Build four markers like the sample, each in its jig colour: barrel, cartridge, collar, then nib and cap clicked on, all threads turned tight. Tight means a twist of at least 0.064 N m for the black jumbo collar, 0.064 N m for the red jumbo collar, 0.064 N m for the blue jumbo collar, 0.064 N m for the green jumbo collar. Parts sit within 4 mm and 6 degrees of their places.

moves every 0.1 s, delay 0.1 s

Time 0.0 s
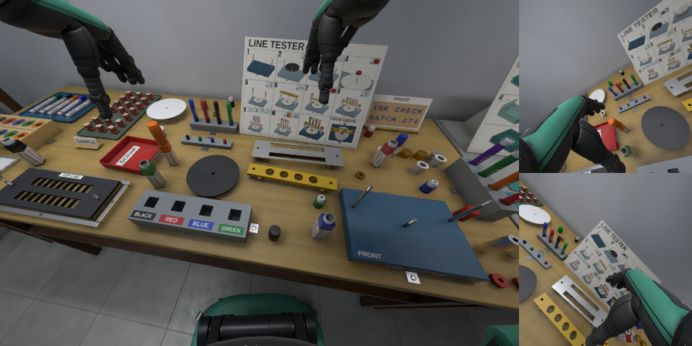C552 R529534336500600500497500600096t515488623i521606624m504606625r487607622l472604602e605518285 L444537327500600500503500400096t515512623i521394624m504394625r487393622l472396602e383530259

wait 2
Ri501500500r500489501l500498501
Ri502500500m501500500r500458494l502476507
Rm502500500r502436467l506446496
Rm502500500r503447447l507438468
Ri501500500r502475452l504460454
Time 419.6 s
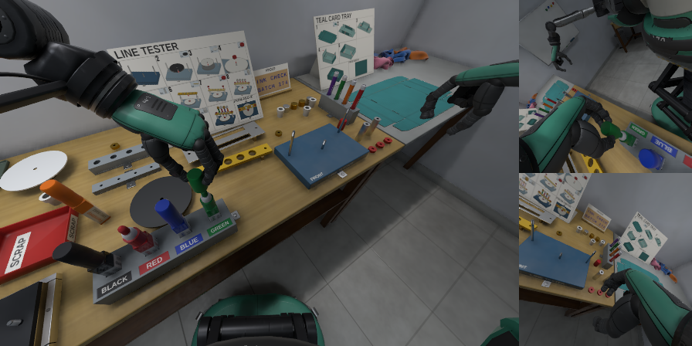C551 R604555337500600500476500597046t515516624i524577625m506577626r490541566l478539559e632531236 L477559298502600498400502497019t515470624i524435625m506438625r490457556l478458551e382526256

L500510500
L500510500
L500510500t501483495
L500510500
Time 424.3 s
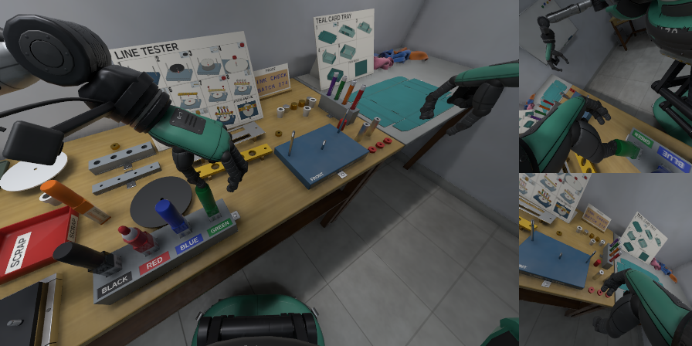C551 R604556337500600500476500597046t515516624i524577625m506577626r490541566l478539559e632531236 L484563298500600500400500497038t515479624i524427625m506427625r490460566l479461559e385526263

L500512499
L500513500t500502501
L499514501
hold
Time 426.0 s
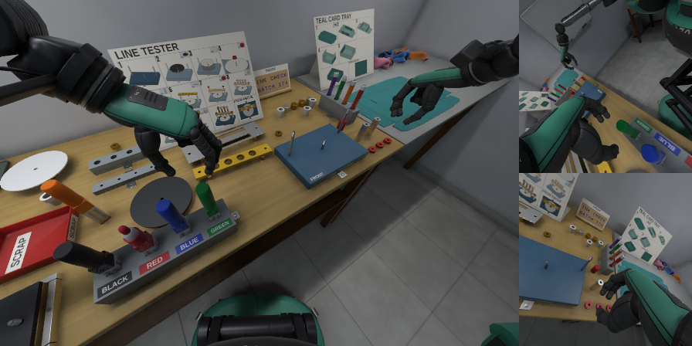C551 R597565357500600499481501598020t516533622i523567624m506567624r490540565l479539558e628527254 L471557302500600500403500477049t515485624i524422625m506422625r490460566l479461559e380526252

R485523546501504500500r500500501e479496540 L458499515500481500500
R485523545501504500500i500501500 L459499514500481500500
R485523545501503499500 L459499514500482500500
R485524544501503499500 L458499515500482501500
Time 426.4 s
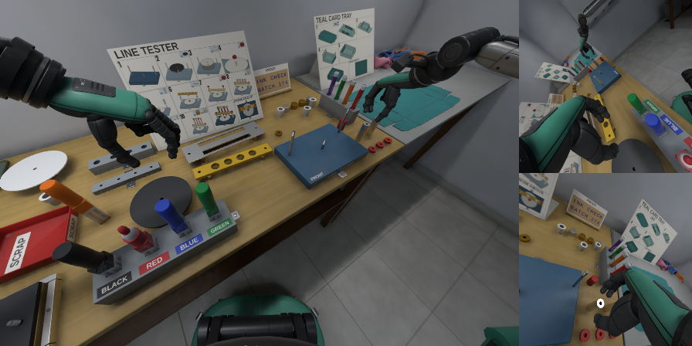C551 R590575376500600499487501599038t515520624i524573626m506574625r490540566l479539560e618526272 L453556309501600500413501450048t515484624i524422625m506422625r490460566l479461559e376528238

R486524540501503500500 L458499515500482501500
R488523534501503500500 L459499514500482500500
R492518523 L459499514500481500500
R496513512 L459499514500481501500
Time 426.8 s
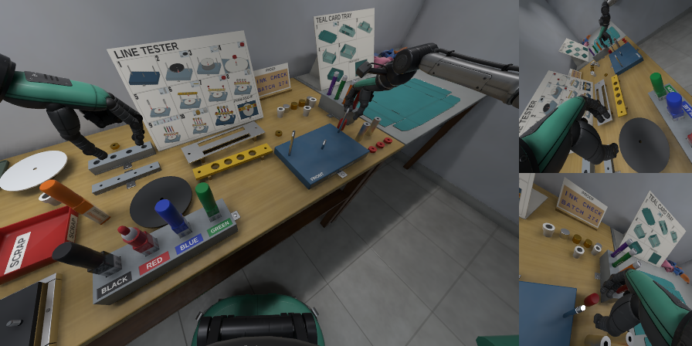C551 R584585393500600499490501600038t515520624i524573626m506574626r490540566l479539560e604530287 L435556315501600500430501429048t515484624i524422625m506422625r490460566l479461559e375529229

R499508505501501499500 L459498514500482501500
R500505503 L459498514500482500500
L459499515500481500500
L459500515500482501500
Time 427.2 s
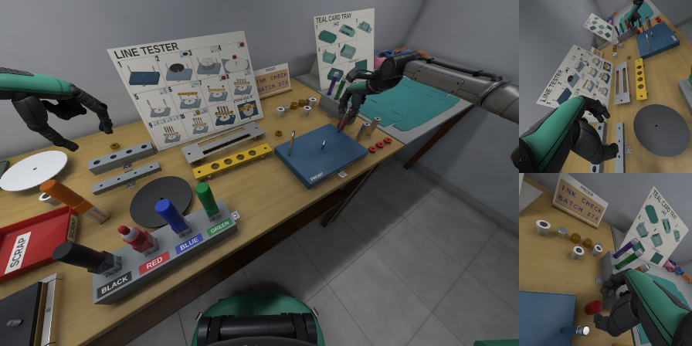C551 R583589397500600499492501600038t515520624i524573626m506574626r490540566l479539560e600532290 L416556321501600500452500412048t515484624i524422625m506422625r490460566l479461559e375530225

L462499513500483501500
L466499512500485500500
L474499509500488500500
L483499506500492501500
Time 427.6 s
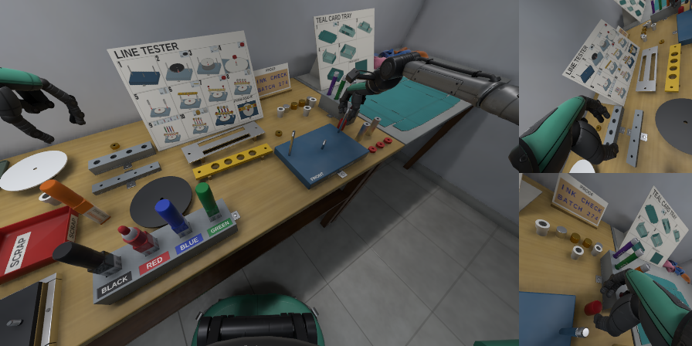C551 R583589397500600500492500600038t515520624i524573626m506574626r490540566l479539560e600532290 L400555327501600500476500403048t515484624i524422625m506422625r490460566l479461559e375530225

L492499503
L498500501
hold
hold
R499508498
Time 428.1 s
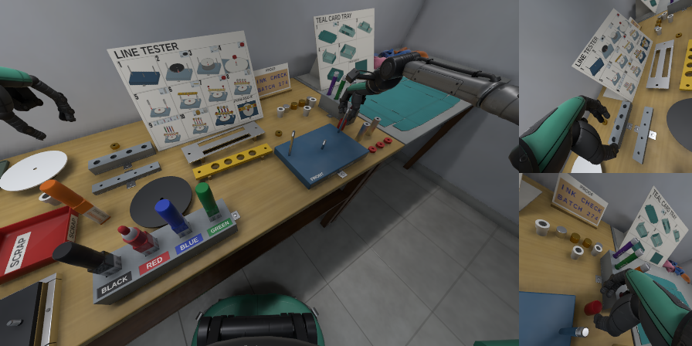C551 R583589397500600500492500600038t515520624i524573626m506574626r490540566l479539560e600532290 L395555329500600500483500401048t515484624i524422625m506422625r490460566l479461559e375530225

R498516497
R499520498
R500517499
R500510500
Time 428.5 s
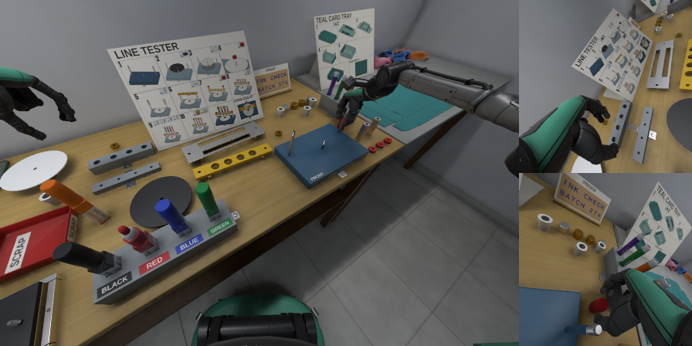C551 R583595396501600500492501600038t515520624i524573626m506574626r490540566l479539560e600535290 L395555329500600500483500401048t515484624i524422625m506422625r490460566l479461559e375530225

hold
hold
hold
Rt500503500i500496500m500497500
Rt500508500i500494500m500491500
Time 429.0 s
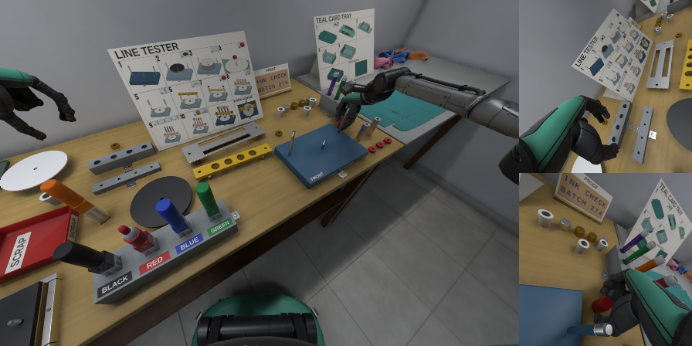C551 R583597397501600500492500600038t515520624i524573626m506574626r490540566l479539560e600536291 L395555329500600500483500401048t515484624i524422625m506422625r490460566l479461559e375530225

Rt500510500i500494500m500495500
Rt500504501i500494500m500494500
Rt500503500i500495500m500496500
Rt501506499i500496499m500495499l500500499
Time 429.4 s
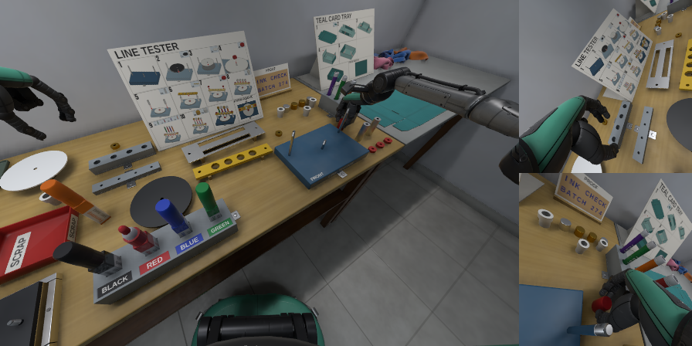C551 R583597397501600500492500600025t515528624i524568626m506567626r490540566l479539560e600536291 L395555329500600500483500401048t515484624i524422625m506422625r490460566l479461559e375530225

Rt502523492i499489496m500489495r500501498l500500497
Rt504535484i498484493m499483491r500500497
Rt503529488i498487495m499486493
Ri497487496m499485494r500500497l501501498
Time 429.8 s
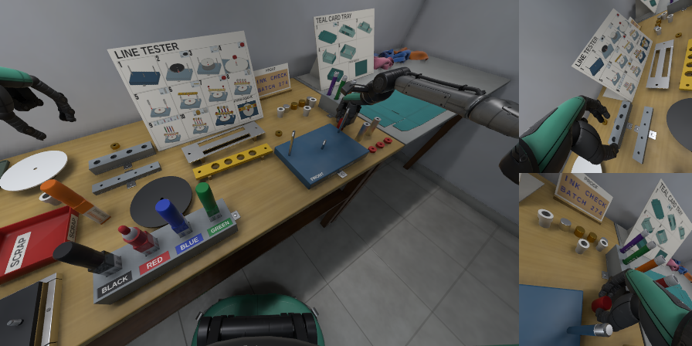C551 R583597397501600500492500600018t516531624i524562625m506565625r490540564l479539558e600536290 L395555329500600500483500401048t515484624i524422625m506422625r490460566l479461559e375530225

R501499499500500501500t502525490r500500497l501501498
R500491499t501521492i498488496m500487495l501501498
R499481500t500513496i499491497m501491497r500500497l500500498
R497467498500498500500t499511497i500494498m501493497l500500498
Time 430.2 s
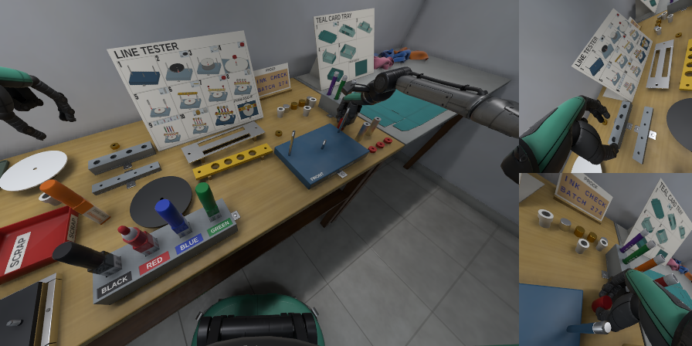C551 R583596396500600500492500600018t516531624i523563625m505565625r490540561l479540555e600535290 L395555329500600500483500401048t515484624i524422625m506422625r490460566l479461559e375530225

R494457495500495500500t499510498m501493498r500501497l500500498
R492450493500494500500t499510498i499496499m500494498l500501498e506479496
R489449491500493500500r500501498l500501498e505477496
R483453485500492500500t501510497
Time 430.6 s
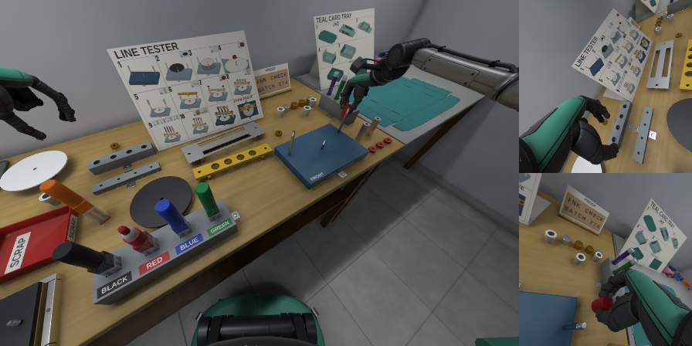C551 R581579395500600500486500599019t514529624i524562625m506565625r490541558l479541553e603529288 L395555329500600500483500401048t515484624i524422625m506422625r490460566l479461559e375530225

R475461479499492500500r499501499l500501499
R468474473499492501500t501509497i500497499r499501499
R461486468499491501500t501511497i499496499
R459494465499492500500t501515496i499493499m500491497r500502499
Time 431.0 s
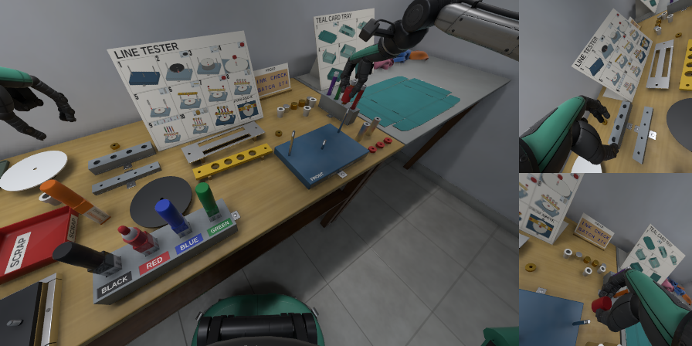C551 R570562386500600500474500597020t515529624i524563625m506565625r490542557l478542551e607522284 L395555329500600500483500401048t515484624i524422625m506422625r490460566l479461559e375530225

R459496464500492500500t501519494i499492498m500490496e510495489
R458496464500492501500t501519494i499491497m500489496e506494493
R458496464499492501500t501518495e504497495
R458496465499492501500t501515496i498493498m500491497e501496498
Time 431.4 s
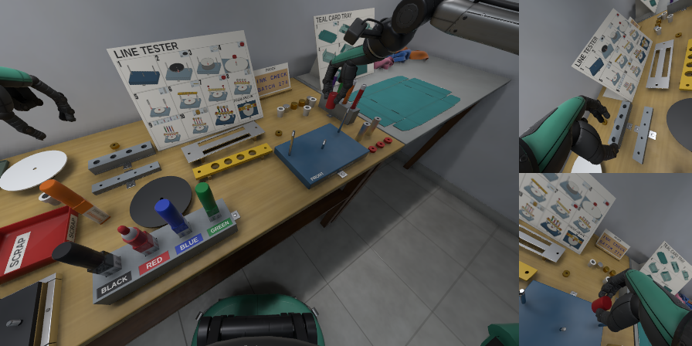C551 R553560371501600501463500593018t515530624i524562625m506565625r490543556l478542551e611520279 L395555329500600500483500401048t515484624i524422625m506422625r490460566l479461559e375530225

R458497465499492500500t501514496i499494498
R458497465499492500500t501514496i499495499m500492497
R458496465499492500500t501512497i499495499m500493498
R459496464499492501500t501511497i499496499
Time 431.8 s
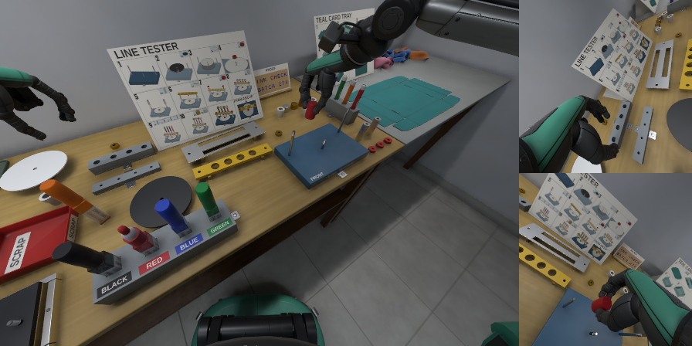C551 R535558355501600500452500588019t515529624i524562625m507565626r490543556l478542551e611519279 L395555329500600500483500401048t515484624i524422625m506422625r490460566l479461559e375530225

R459496464500492501500t501510498i499496499m500494498e492492506
R459496465500492500500t500508498i499497499e489490508
R459496465499492500500t500507498i499498499m500495498e485491511
R458495465499492500500t500505499i499499499m499496498r500499501l500499501e484492512
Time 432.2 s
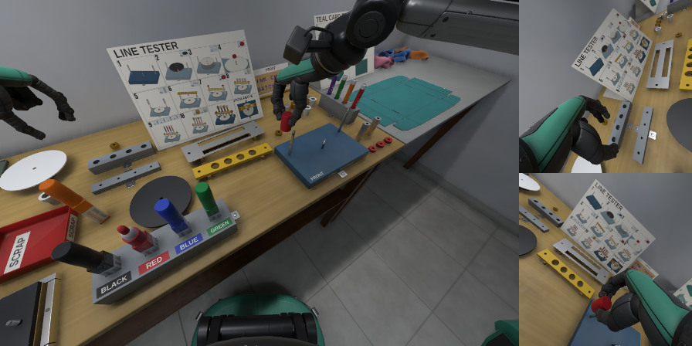C551 R517557340500600500442500581020t515529624i524562625m507565626r490543556l478542551e607515282 L395555329500600500483500401048t515484624i524422625m506422625r490460566l479461559e375529225

R459496465500492500500t500504499r500499502l501499502e480491513
R459496465500492501500t500506499i500498500r500499503e478491513
R459496465500493501500t501510497i500496499m500494498r500500501e475489513
R459496465499493500500t501513497i500495499m500493498r500500499l500500499
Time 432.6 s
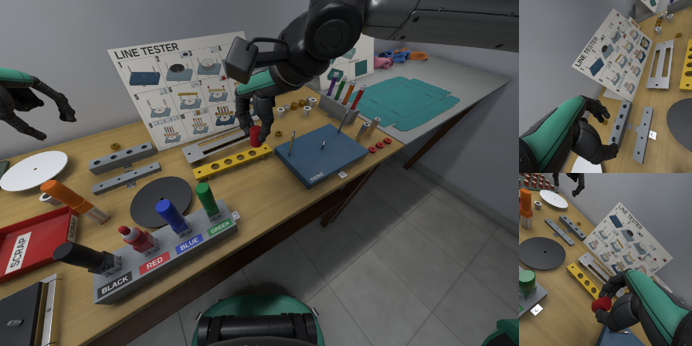C551 R499555325500600500433500574020t515528624i523563625m506564625r490542558l479541553e599512288 L395556329500600500483500401048t515484624i524422625m506422625r490460566l479461559e375530225

R459496465499492500500t501512497r500501498
R459497465500492501500
R459498465500492501500t500510498i499496499m500494498l500501499e466489510
R459499465500492500500t500508498i499497499
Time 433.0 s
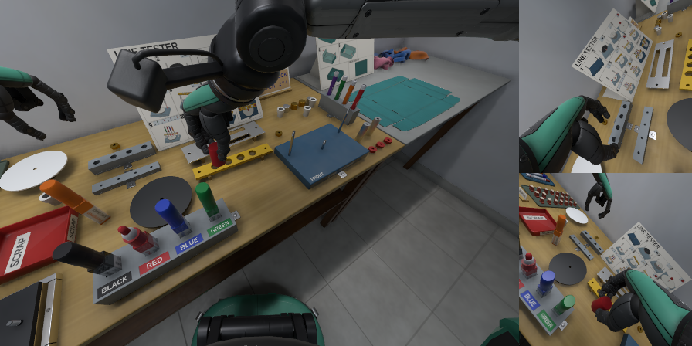C551 R481554309500600500425500566019t515529624i524562625m506565626r490543557l478541552e585507294 L395555329500600500483500401048t515484624i524422625m506422625r490460566l479461559e375530225

R459499465500492500500m500495498
R459499465500492501500t500507498i499498499
R460499466500492501500t500506498m500496498l501499501
R462499468500493501500r500499501e459493499
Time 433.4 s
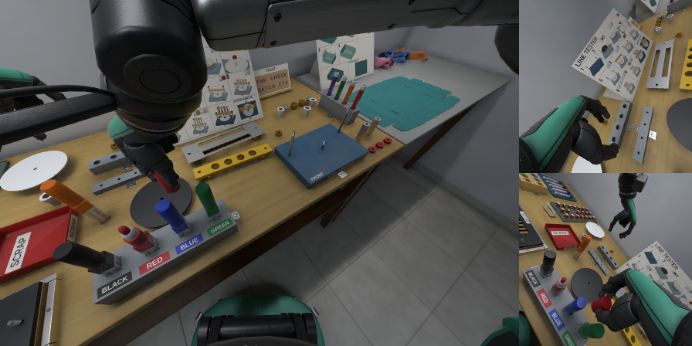C551 R463554294501600500417500556020t515529624i524563625m506564626r490543557l478542551e567504297 L395555329500600500483500401048t515484624i524422625m506422625r490460566l479461559e375530225

R466500471500494500500t500509498i500497499m500495498
R476503479500496500500t500513497i499495499m500493498
R487504488500497501500t501516496i499493499m500491497r499501499l500500499
R494504494
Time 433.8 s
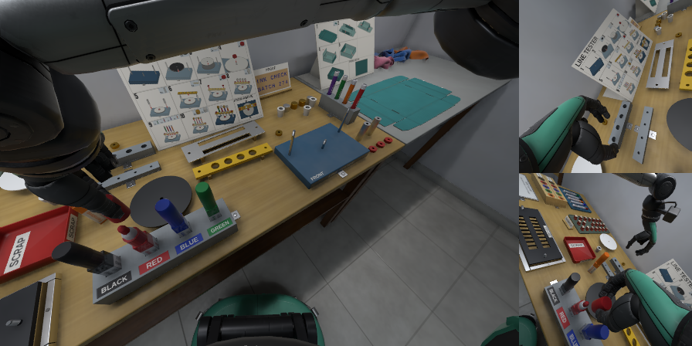C551 R449554282501600500413501549020t515529624i524563625m506564625r490542557l479541552e551501296 L395555329500600500483500401048t515484624i524422625m506422625r490460566l479461559e375529225

R498502497t501514496i499494498l500501499
R499501499t500511497i499495498m500493497
Rt500508498i499497499m500494498r500500499
Rt500507498m500495498
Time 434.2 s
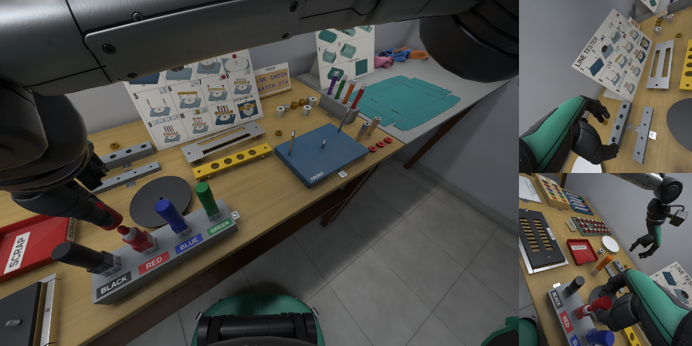C551 R446555279500600500412500547019t515529624i524562625m506564626r490543556l478542551e549502296 L395555329500600500483500401048t515484624i524422625m506422625r490460566l479461559e375529225

hold
Ri500497499r500500501l500499501
hold
hold
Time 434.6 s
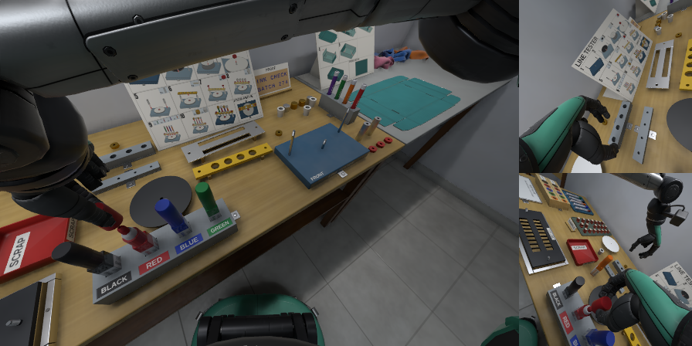C551 R446555279500600500412500547020t515529624i523562625m506564625r490543556l478542551e549502296 L395555329500600500483500401048t515484624i524422625m506422625r490460566l479461559e375529225

R501503499500500501500t500509498
R501507498t500510498i499497499m500494498r500500499l501501499
R501509498501500501500
R501509499
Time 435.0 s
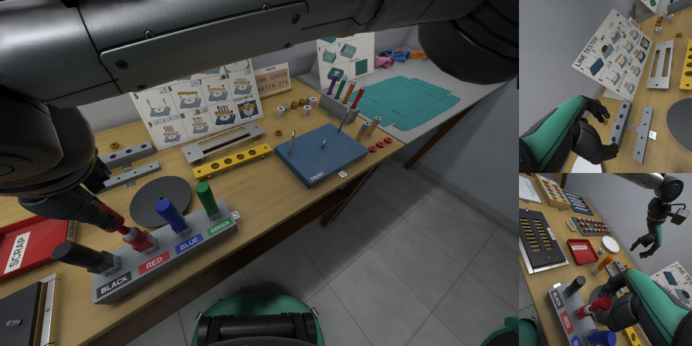C551 R447556279499600500412499547020t515529624i524562625m506564625r490543557l478541552e550502296 L395555329500600500483500401048t515484624i524422625m506422625r490460566l479461559e375530225

R500510499500500501500t500509498
R500511499
R500510500t500508498m500495498
R500509500
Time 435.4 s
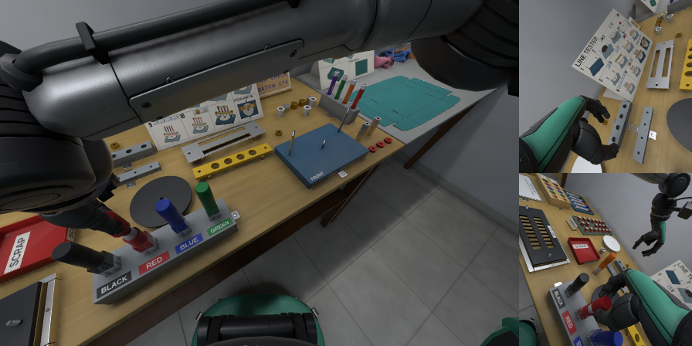C551 R447561279498600501412498547020t515529624i524562625m506564626r490543556l478542551e550504297 L395555329500600500483500401048t515484624i524422625m506422625r490460566l479461559e375529225

R500509500t500507498i500498499e499500500
R500508500r500500501l500499501
R500506500
R501506500t500510498i499496500m500494498
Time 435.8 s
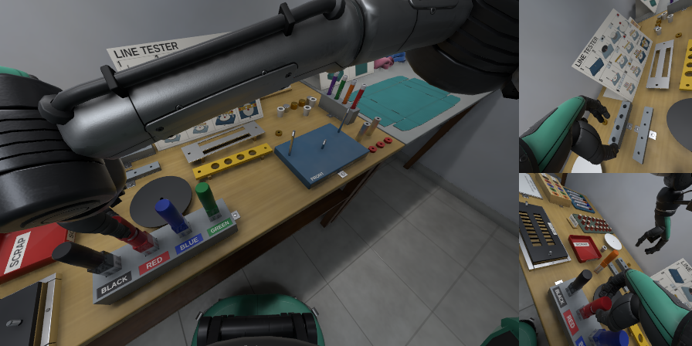C551 R447565279498600501412498547020t515529624i524563625m506564625r490543556l478542551e549505297 L395555329500600500483500401048t515484624i524422625m506422625r490460566l479461559e375530225

R501504499t501512497i499495499m500493497r500500499
Rt501513497l500501499
R500500500t501511497
Rt500509498i499497499m500494498
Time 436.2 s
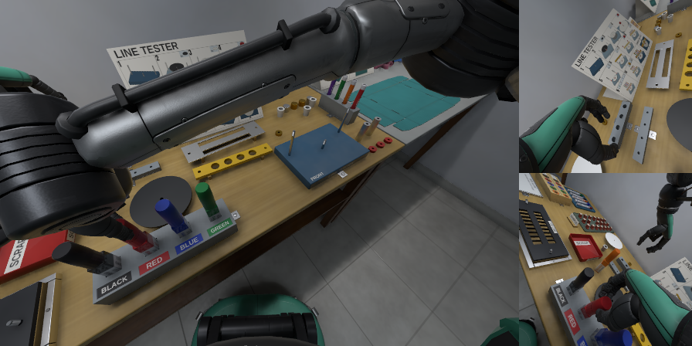C551 R447567279498600501412498547019t515529624i524562625m506564625r490543557l478541552e549506297 L395555329500600500483500401048t515484624i524422625m506422625r490460566l479461559e375529225

Rm500495498
Rt500508498
Rt500506499i500498500m500496499
Rt500502500i500499500m500499500
Rt500499500i500501500m500501500
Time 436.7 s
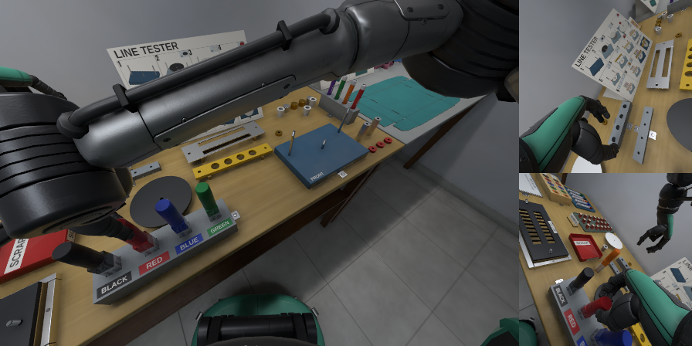C551 R447567279498600501412498547020t515529624i524562625m506564625r490543556l478542551e549506297 L395555329500600500483500401048t515484624i524422625m506422625r490460566l479461559e375530225

Rt500499500m500501500
Rt500498500i500502500m500502500
Rt500498500i500503500m500502500
Rt500495500i500507500m500506500r500499501l500499501
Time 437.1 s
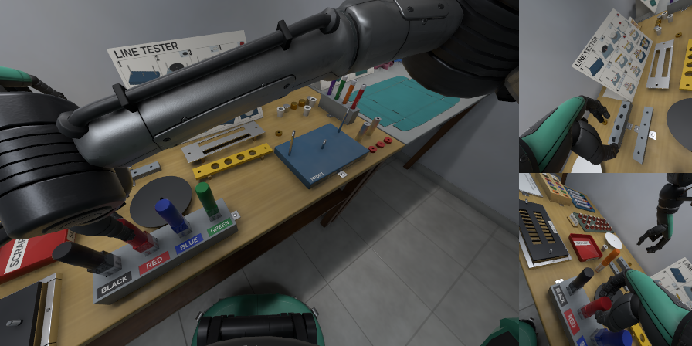C551 R447567279498600501412498547023t515527625i524564625m506566626r490543556l478542551e549506297 L395555329500600500483500401048t515484624i524422625m506422625r490460566l479461559e375530225

Rt500494500i500509500m500507500r500499504l500500503
Ri500507500l500499504
Rr500499507l501498506
hold
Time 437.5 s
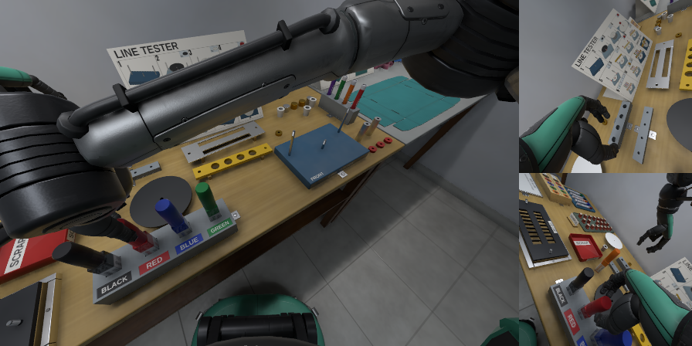C551 R447567279498600501412498547035t515522625i524571625m506572626r490542558l478541553e549506297 L395555329500600500483500401048t515484624i524422625m506422625r490460566l479461559e375530225

Rr500499505l501499502
R500498499r500500502l500500502
R499492500500500499500r500500502
R498485501r500500501
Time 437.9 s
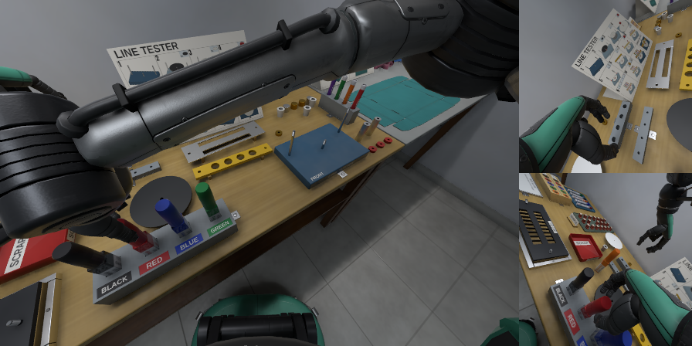C551 R447567279498600501412498547038t514520625i524573625m506574626r490540565l478539558e549506297 L395555329500600500483500401048t515484624i524422625m506422625r490460566l479461559e375530225

R494483504499500499500l501500501
R490486507499500499500
R489493508
R489498508
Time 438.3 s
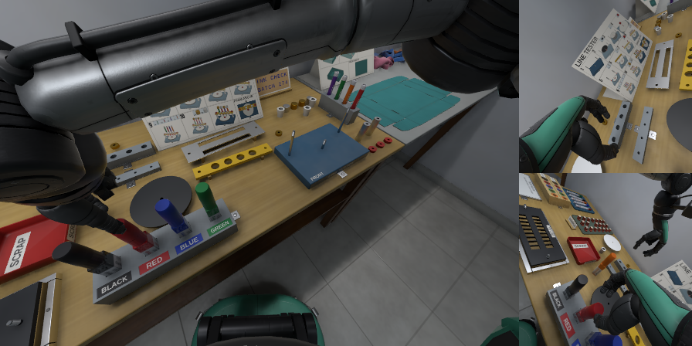C551 R444561281500600500412500547038t515520625i524573625m506574626r490540566l479539559e547504297 L395555329500600500483500401048t515484624i524422625m506422625r490460566l479461559e375530225

R492500505
R496500502
hold
R500499500
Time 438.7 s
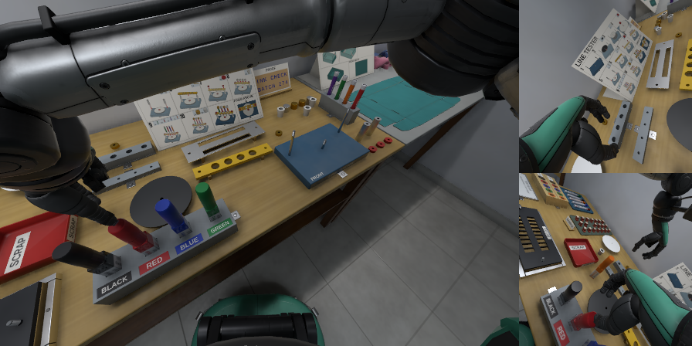C551 R441560283500600500412500547038t515520625i524573625m506574626r490540566l479539559e545505296 L395555329500600500483500401048t515484624i524422625m506422625r490460566l479461559e375529225

hold
R500500500
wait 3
R500502500
R500505500
R500508499
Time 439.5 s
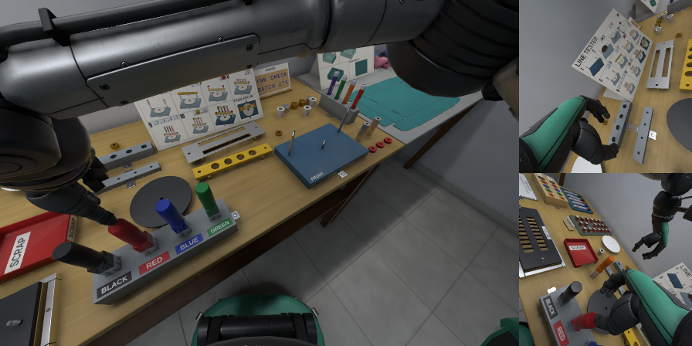C551 R441561283500600500412500547038t515520625i524573625m506574626r490540566l479539559e544505296 L395555329500600500483500401048t515484624i524422625m506422625r490460566l479461559e375530225

R500508499
R500510500e498501500
R500513500t501500500e497502500
R500514501e499503501
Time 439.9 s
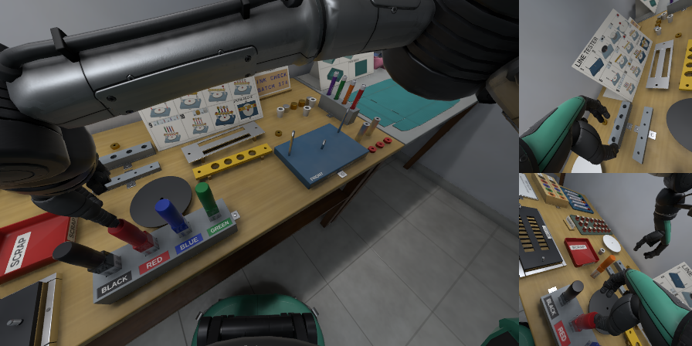C551 R440562283500600499412500547038t515520624i524573625m506574626r490540566l479539559e544506297 L395555329500600500483500401048t515484624i524422625m506422625r490460566l479461559e375530226

R501515501e500503501 L499501501
Re500503501
R500515501501500500500t502500501
Rt502499501
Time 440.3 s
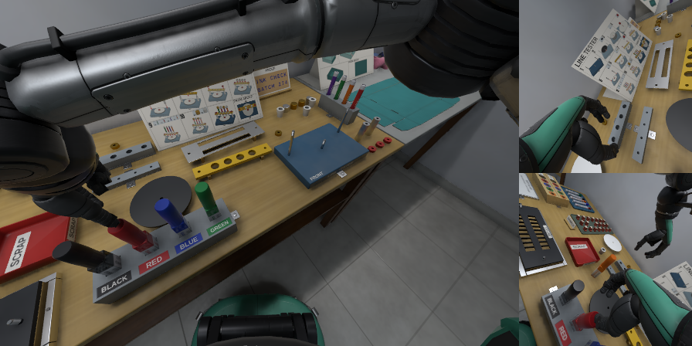C551 R440562283500600499412501547038t514521624i524573625m506574626r490540566l479539559e543505297 L395555329500600500483500401048t515484624i524422625m506422625r490460566l479461559e374530226

hold
R500513501t502495501i500503500m500503499
R500506501t502489501i500509500m500509499
R501498502t503483501i500512500m500511500
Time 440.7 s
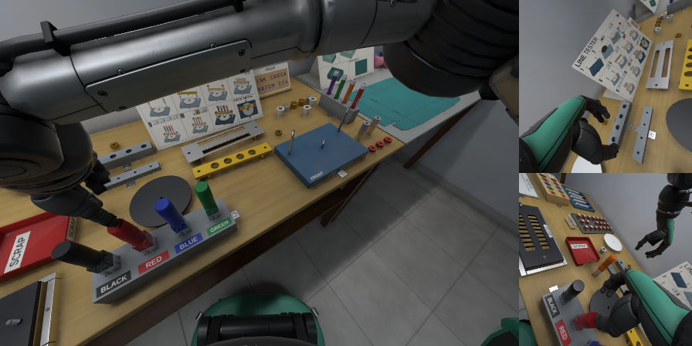C551 R440562283501600499412502547040t515520624i524575625m506575625r490540566l479539559e543505296 L395555329500600500483500401048t515484624i524422625m506422625r490460566l479461559e375529226

R502487510502502502500t502483501i500509500m500509500
R504476520501505502500
R509477532501508501500t499500500
R513484542501511500500t498505500e515494500
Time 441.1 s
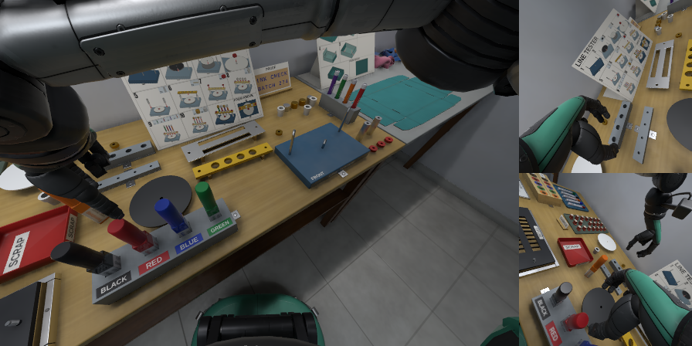C551 R442556289500600499414500551068t517502625i524585626m506585625r490540566l479539559e546504296 L395555329500600500483500401048t515484624i524422625m506422625r490460566l479461559e375529225

R519488544500512500500e519494500
R526488539500512500500
R535488526500512500500
R543488511500512500500
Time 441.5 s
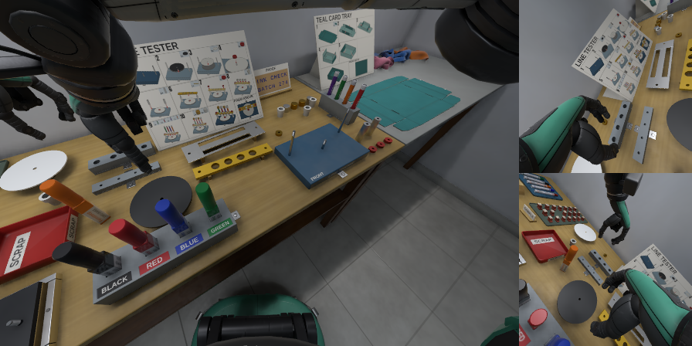C551 R449551305500600500423500564063t515507625i524585626m506586625r490540566l479539559e554502296 L395555329500600500483500401048t515484624i524422625m506422625r490460566l479461559e375530225

R545487494500512500500
R543487482500511499500e534486489
R536489476500510499500e527484487
R530491475500509499500
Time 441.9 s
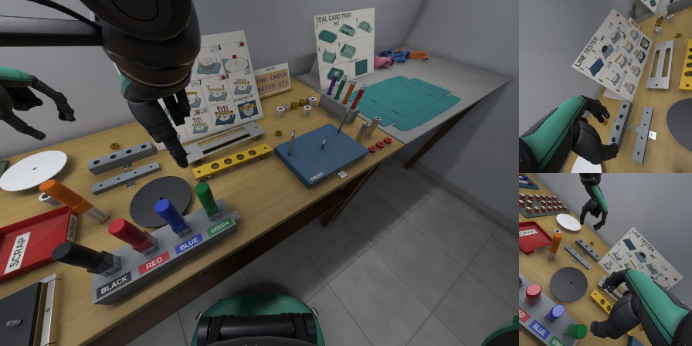C551 R470545303499600500437500578063t515508625i524585625m506586625r490540566l479539559e570498294 L395555329500600500483500401048t515484624i524422625m506422625r490460566l479461559e375530225

R522493480500507499500
R514495486500505499500
R507497492
hold
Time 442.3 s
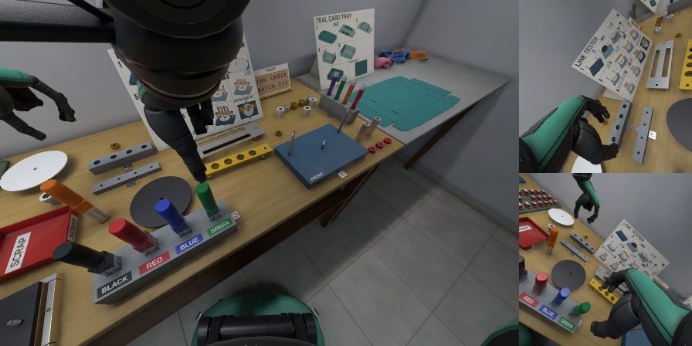C551 R478543296499600500445499583063t515508625i524585625m506586625r490540566l479539559e577494290 L395555329500600500483500401048t515484624i524422625m506422625r490460566l479461559e375530225

hold
hold
hold
hold
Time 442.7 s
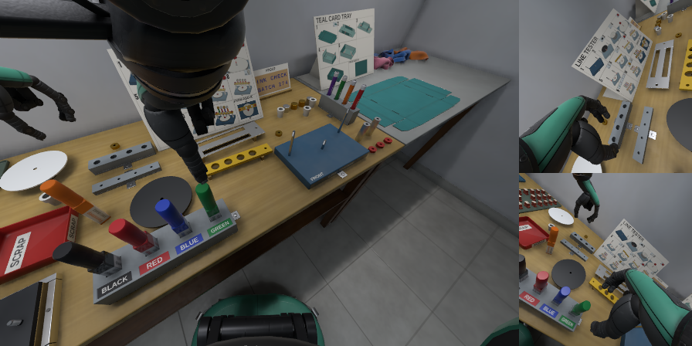C551 R479543296500600500445500583063t515508625i524585625m506586625r490540566l479539559e577494290 L395555329500600500483500401048t515484624i524422625m506422625r490460566l479461559e375530225

hold
hold
hold
hold
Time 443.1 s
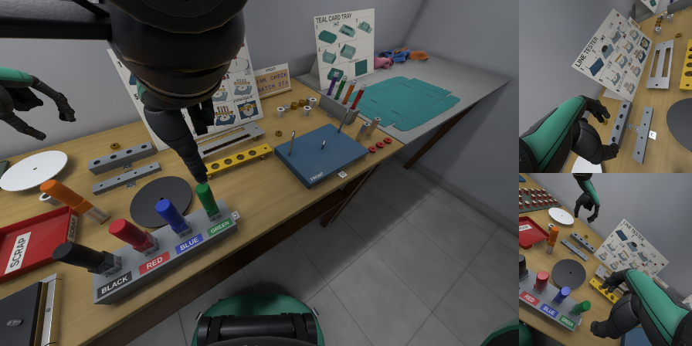C551 R479543296500600500445500583063t515508625i524585625m506586625r490540566l479539559e577494290 L395555329500600500483500401048t515484624i524422625m506422625r490460566l479461559e375530225

hold
hold
R500500500
done
